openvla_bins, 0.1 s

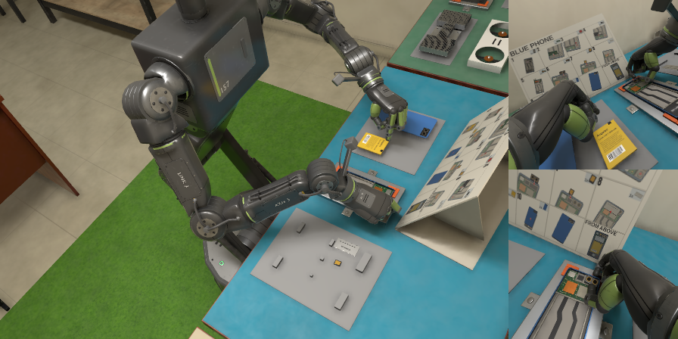R 322 92 1141, 40 27 88, 80 36 -48, 9, tips 18 30 106, 18 63 107, 6 45 64, -10 42 57, -22 41 52. L 363 -90 1216, 15 92 37, -56 -23 80, 0, tips 21 -44 80, 18 -48 125, 6 -44 74, -10 -40 66, -22 -39 59. Base. Camera 1010, -18 -61 -77

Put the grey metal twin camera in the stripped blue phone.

128 127 127 128 128 128 25 128 128 128 128 128 128 128 128 128 128 128 128 128 128 128 128 128 128 128 128 128 0 128 128 128 128 128 128 128 128 128 128 128 128 128 128 128 128 128 128
